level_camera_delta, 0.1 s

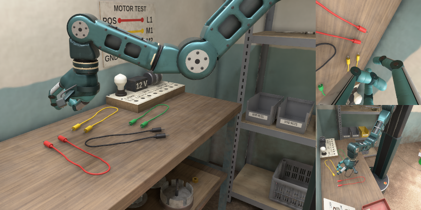R -251 256 681, -53 73 43, -54 -68 50, 32, tips 0 29 106, 19 11 152, -19 11 152. Base. Camera 359, 0 34 94, 100 -1 0

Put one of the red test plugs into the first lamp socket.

R492540485500497496499t500500499i500500500m500500500 B500500500
